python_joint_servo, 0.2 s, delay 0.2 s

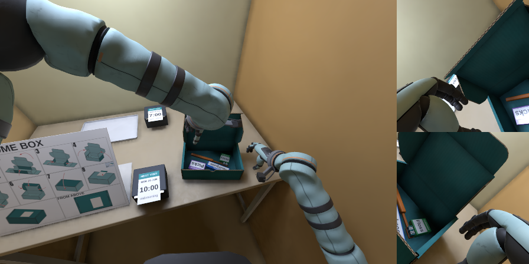R joints 9 27 -7 128 45 -88 47, 456 -224 914, 24 11 -96, 96 10 25, 56, tips 12 5 105, 18 74 106, 3 74 106. L joints 128 27 -109 103 112 -89 138, 461 1 1049, -4 15 -99, -97 -26 0, 41, tips 12 -13 104, 18 -67 106, 3 -67 106. Torso joints 272. Base. Head -2 40. Camera 126 -4 1402, 70 -3 -71, -3 -100 0
right.servo_j([0.163, 0.464, -0.115, 2.241, 0.779, -1.542, 0.821])
right.gripper.move(0.056)
right.move_thumb(0.012, 0.005, 0.105)
right.move_index(0.018, 0.074, 0.106)
right.move_middle(0.003, 0.074, 0.106)
left.servo_j([2.236, 0.478, -1.896, 1.794, 1.946, -1.553, 2.402])
left.gripper.move(0.041)
left.move_thumb(0.012, -0.013, 0.104)
left.move_index(0.018, -0.067, 0.106)
left.move_middle(0.003, -0.067, 0.106)
torso.move(0.272)
base.move(0.000, 0.000, 0.000)
head.move(-0.034, 0.695)

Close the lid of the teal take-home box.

right.servo_j([0.525, 0.460, -0.072, 1.737, 1.103, -1.685, 0.849])
right.gripper.move(0.060)
right.move_thumb(0.012, 0.004, 0.105)
right.move_index(0.018, 0.075, 0.106)
right.move_middle(0.003, 0.075, 0.106)
left.servo_j([2.227, 0.435, -1.720, 1.550, 1.905, -1.497, 2.089])
left.gripper.move(0.060)
left.move_thumb(0.012, -0.003, 0.104)
left.move_index(0.018, -0.076, 0.106)
left.move_middle(0.003, -0.076, 0.105)
